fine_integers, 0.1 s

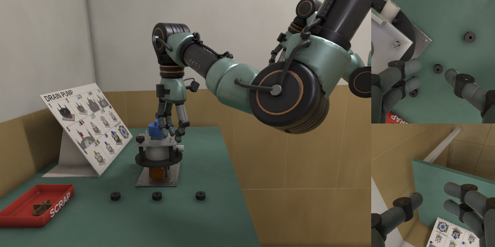R 505 -231 312, 54 0 -84, -68 58 -44, 24, tips 0 -21 145, 12 20 146, -12 20 146. L 473 332 166, 7 -3 -100, -99 13 -8, 27, tips 0 23 146, 12 -21 147, -12 -22 147. Base. Camera -8 730 349, 71 -66 -24, -68 -73 -3
50463,-23138,31199,-11902,23245,-3533,2380,0,-2089,14549,1152,2030,14627,-1151,1972,14627,47271,33231,16611,-20402,23352,-1058,2702,0,2257,14570,1151,-2130,14677,-1151,-2180,14666,0,0,0

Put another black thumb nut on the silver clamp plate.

50563,-23184,31151,-11900,23250,-3534,2377,0,-2160,14531,1152,2057,14625,-1152,2006,14637,43771,32333,12408,-21225,22891,-613,2676,0,2230,14566,1151,-2079,14671,-1151,-2125,14662,20,-2,1
